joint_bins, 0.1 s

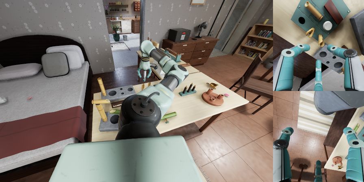R joints 119 11 -77 94 -108 132 133, 384 11 451, 0 0 -100, 0 100 0, 142, tips 0 -82 147, 71 41 147, -71 41 147. L joints 77 44 81 84 51 135 87, 141 728 209, -1 0 -100, -10 -99 0, 55, tips 0 35 147, 31 -18 147, -31 -17 147. Torso joints 393. Base. Head 86 42. Camera 31 87 641, 5 74 -67, 100 -7 0

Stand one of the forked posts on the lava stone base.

128 128 128 128 128 128 128 255 128 128 128 128 128 128 128 128 128 123 126 129 126 133 129 133 99 128 128 128 128 128 128 128 128 128 128 128 128 128 128 128
